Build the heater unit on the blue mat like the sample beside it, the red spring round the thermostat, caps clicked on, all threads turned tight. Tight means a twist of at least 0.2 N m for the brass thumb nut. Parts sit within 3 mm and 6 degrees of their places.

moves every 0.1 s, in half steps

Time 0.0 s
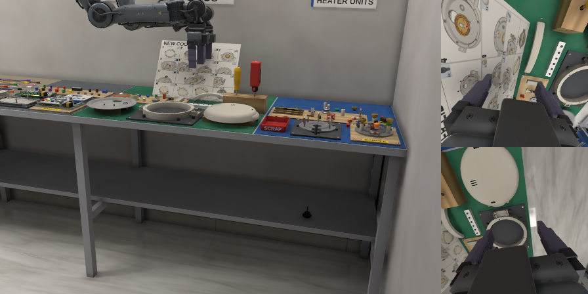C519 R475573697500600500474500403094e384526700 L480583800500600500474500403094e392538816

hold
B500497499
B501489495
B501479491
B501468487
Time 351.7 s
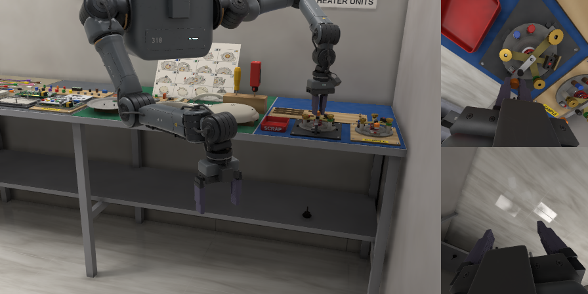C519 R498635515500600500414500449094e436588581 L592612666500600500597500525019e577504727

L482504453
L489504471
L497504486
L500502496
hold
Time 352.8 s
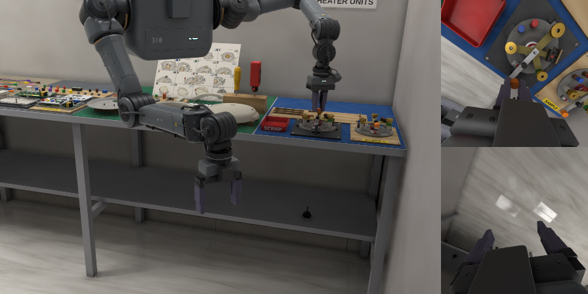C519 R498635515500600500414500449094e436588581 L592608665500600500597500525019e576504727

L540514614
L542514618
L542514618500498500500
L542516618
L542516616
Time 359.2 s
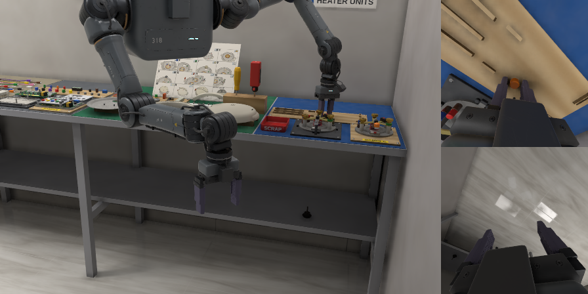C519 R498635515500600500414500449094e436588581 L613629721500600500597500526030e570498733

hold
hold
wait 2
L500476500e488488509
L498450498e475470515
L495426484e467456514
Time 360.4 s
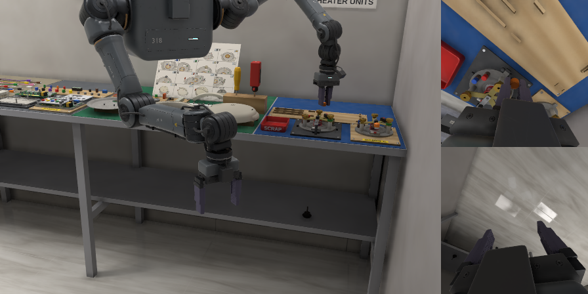C519 R498635515500600500414500449094e436588581 L605612700500600500597500525019e565489735

L459502388500502500500
L459502390e537546480
L461500394e539554476
L465500398e542558470
L470502414e538556468
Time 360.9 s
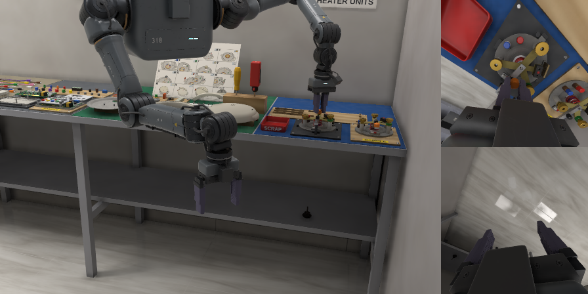C519 R498635515500600500414500449094e436588581 L594612670500600500597500524019e575502728

L475500431500502500500e529550473
L482502453
L489504471
L497504486
hold
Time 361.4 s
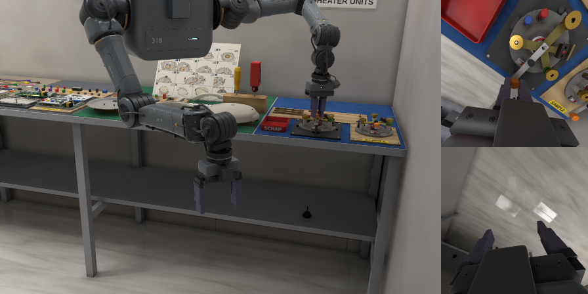C519 R498635515500600500414500449094e436588581 L590613658500600500597500524019e580511723

L500502500
hold
hold
hold
L500502500
L500506500
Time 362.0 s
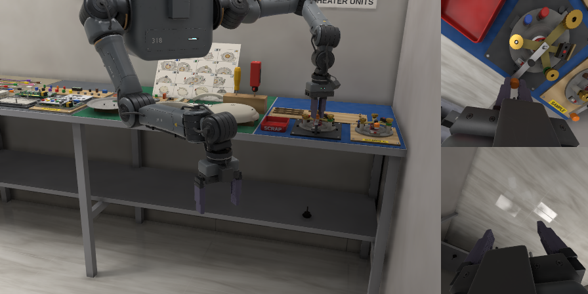C519 R498635515500600500414500449094e436588581 L590613658500600500597500524019e580511723

L500510500
L500512500
L500510500
L500510500
L500508500
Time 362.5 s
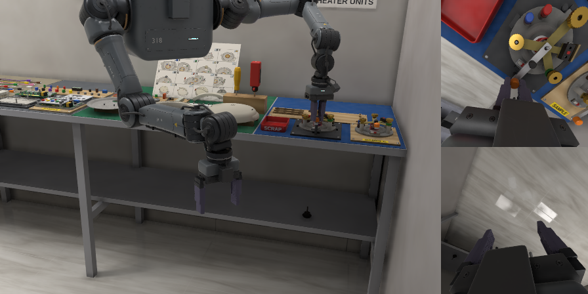C519 R498635515500600500414500449094e436588581 L590616658500600500597500524019e581512722

hold
hold
hold
L502500500500500500510
L502500500500500500508
L500500500
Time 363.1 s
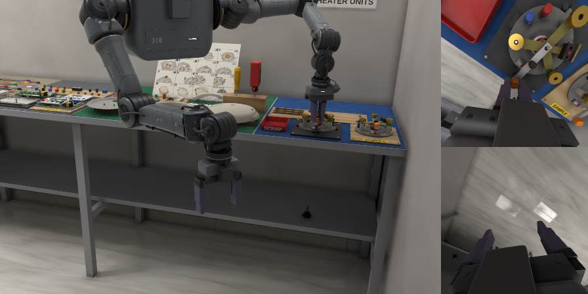C519 R498635515500600500414500449094e436588581 L590616658500600500597500524019e581513722

hold
hold
hold
L500494500
L500486502
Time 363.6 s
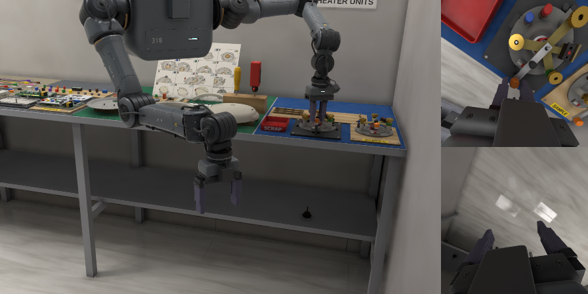C519 R498635515500600500414500449094e436588581 L590616658500600500597500524027e581512722

L500482502
L500486502
L498492500
hold
L500498500
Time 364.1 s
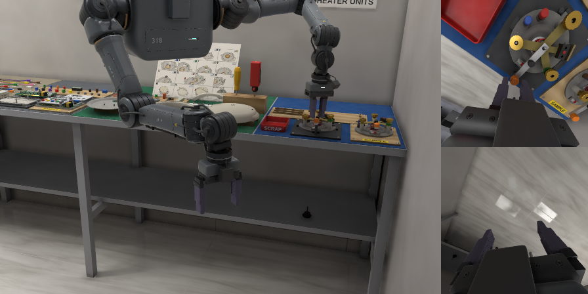C519 R498635515500600500414500449094e436588581 L590613658500600500597500524027e580511723

L502500500500500500473
hold
L500500500
hold
hold
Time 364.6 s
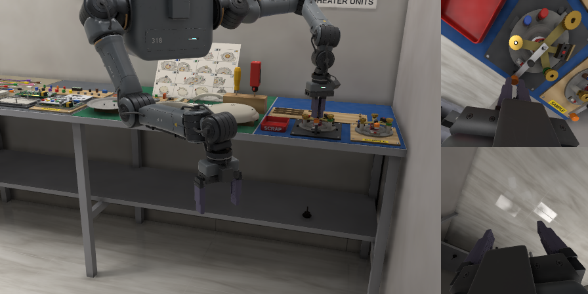C519 R498635515500600500414500449094e436588581 L590613658500600500597500524007e580511723

hold
hold
hold
L500506500
L500512500
L498516500
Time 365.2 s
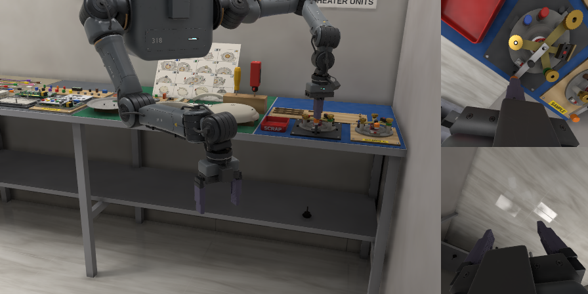C519 R498635515500600500414500449094e436588581 L590614658500600500597500524000e580511723

L498516500
L498518500
L498522500
hold
hold
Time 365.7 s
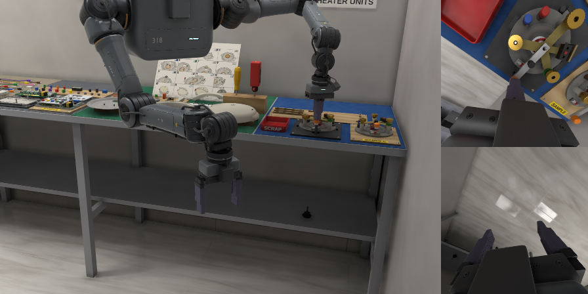C519 R498635515500600500414500449094e436588581 L590615658500600500597500524000e581512722

L498506500
L498488500
L498466500
L504444506500500500540
L515426527500500500540
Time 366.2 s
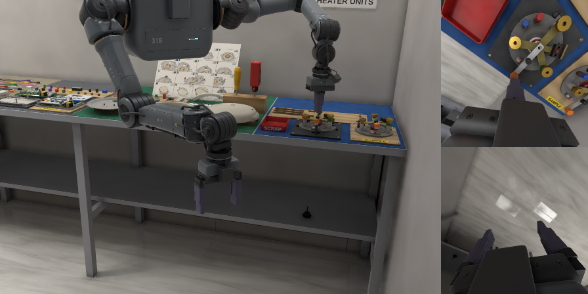C519 R498635515500600500414500449094e436588581 L590606659500600500597500523000e579508724

L524418549500500500540
L527428559500500500540
L525446555500500500540
L518464539500500500540
L513478525500500502540
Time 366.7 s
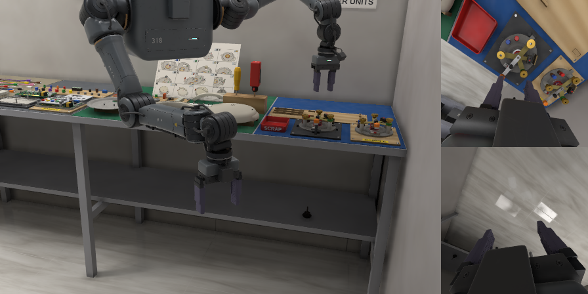C519 R498635515500600500414500449094e436588581 L597590673500600500597500523054e568493734

L507490512500500502540
L502496506500500500533
hold
L500500500
hold
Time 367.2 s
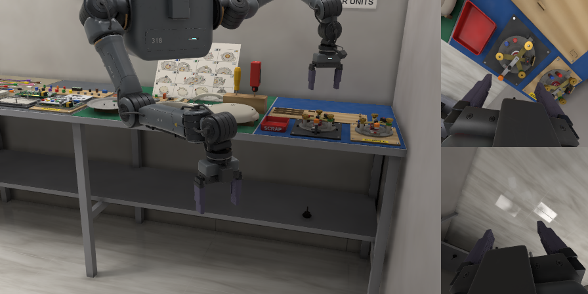C519 R498635515500600500414500449094e436588581 L597589674500600500597500523094e566492735

hold
hold
hold
hold
hold
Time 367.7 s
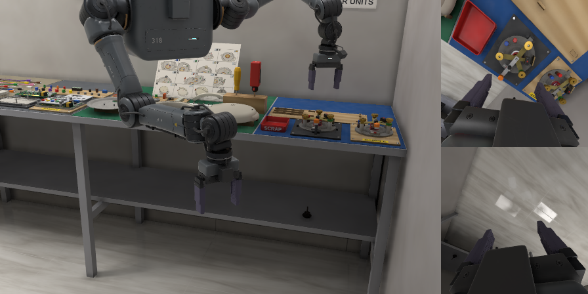C519 R498635515500600500414500449094e436588581 L597589674500600500597500523094e566492735

done
